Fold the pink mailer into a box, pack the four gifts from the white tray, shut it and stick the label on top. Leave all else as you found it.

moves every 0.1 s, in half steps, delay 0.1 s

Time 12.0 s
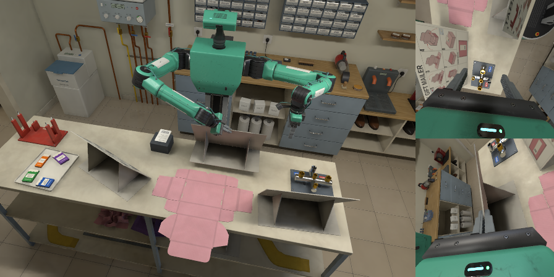C544 R539760529571566525485548414003e421696558 L612739507498600494518506598080e669708581

hold
hold
hold
R498496506
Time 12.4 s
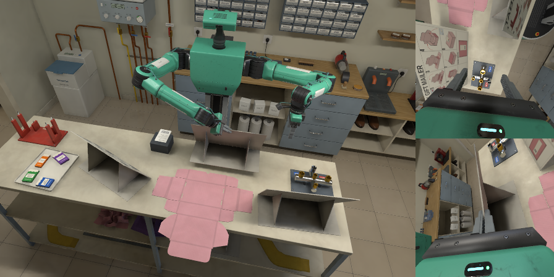C544 R539759529571566525485549414003e421696558 L612739507498600494518506598080e669708581

hold
hold
hold
R488466505501502498500
R475432510
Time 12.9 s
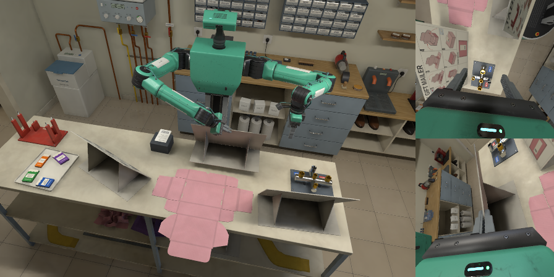C544 R539759529571566525485549414003e420695559 L612739507498600494518506598080e669708581

R451414516500502500500e460452534
R432420523500504500500e441454547
R408442526500506497500e424470556
R394468530500508497500e412490564
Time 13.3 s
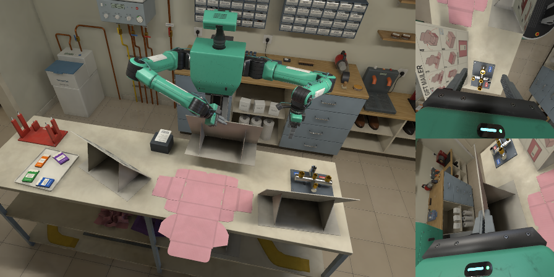C544 R528743532571566523482549414003e407685568 L612739507498600494518506598080e669708581

R386488530500508500500
R385496532502508501500
R385498532503506500500
R385496532501506498500e421518585
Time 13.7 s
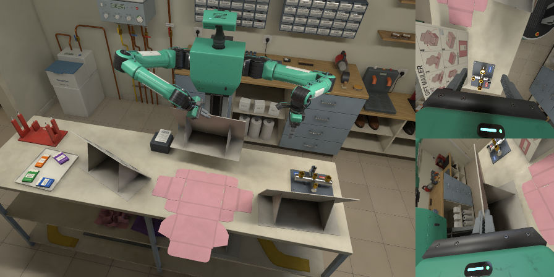C544 R507740537572566519478548415003e392685580 L611739507498600494518506598080e669708581

R383496533501508498500e427516590
R385498535500508500500e433522592
R386498533500508500500e441528592
R385498532501508498500e447532594
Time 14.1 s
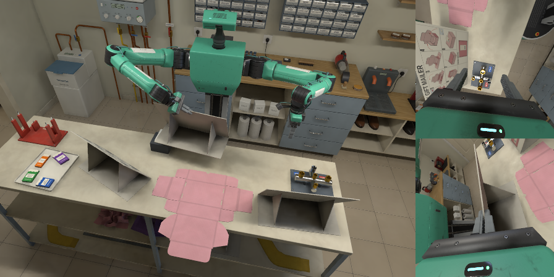C544 R479740544573566514472548417003e372690605 L611739507498600494518506598080e669708581

R385498532501508498500e454536592
R385498532501508498500e462538589
R386498533501508498500e468534591
R386498533500508500500 L495502503
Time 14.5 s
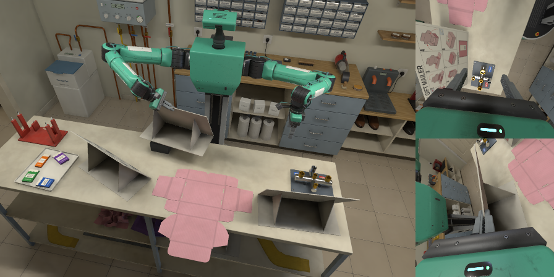C544 R457739549574566511469549419003e364696621 L611739507498600494518506598080e669708581

R386500533500508500500 L462524504e489496482
R386500533501508498500 L428550503
R385502532501508498500 L410560503
R385502532501508498500 L407562503
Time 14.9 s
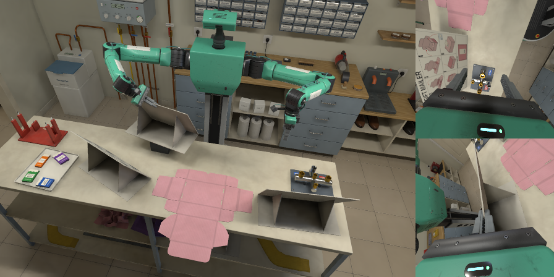C544 R430739556575566506463549421003e359707643 L601746507499600494518506598080e665709575

R386502533501508498500 L410562503
R388500535500508500500 L411564505e454508444
R389500536500508500500 L411564505
R388500535501508498500 L411562505
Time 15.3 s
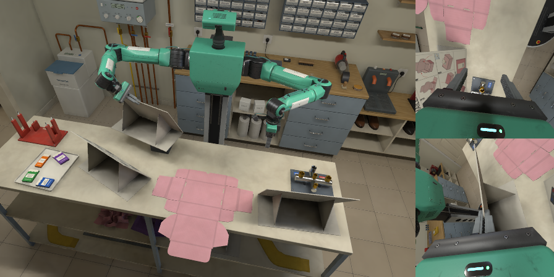C544 R408740561575566502460549423003e358712653 L583759507499600495518506598080e659711566

R388500535501510498500 L412562503
R388500535500508500500 L412562503
R389500533500508500500 L412562503
R390502534501508498500 L412564503e427522447
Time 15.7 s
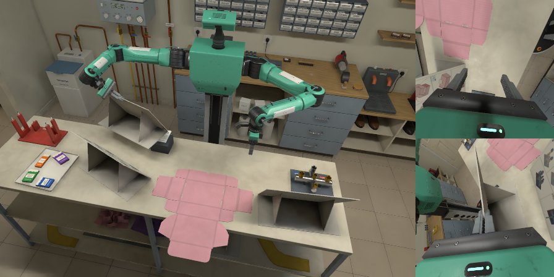C544 R380740568575566497455548425003e359717661 L561774507499600495518506598080e644717551

R390506534501510498500 L414564502
R393516534503510500500 L415564500
R408544529 L418568500
R426570523500504500500 L419570496
